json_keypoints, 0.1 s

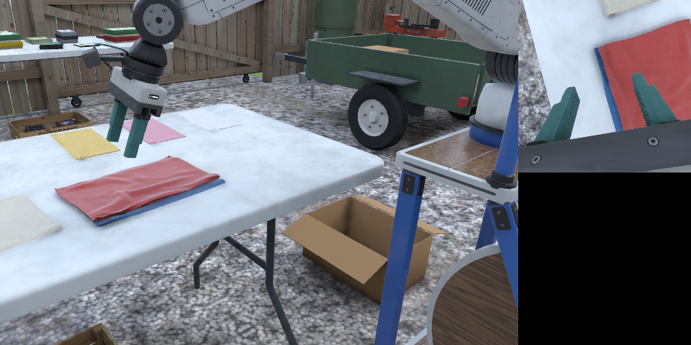R 563 774 895, 13 31 -94, 99 3 15, 60. Camera -160 1045 1159, 71 -58 -40, -62 -78 2
{"arm": {"points": [547.5, 736.7, 1008.1, 523.9, 773.0, 889.2, 602.7, 775.5, 901.1]}}

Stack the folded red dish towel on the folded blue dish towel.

{"done": true}
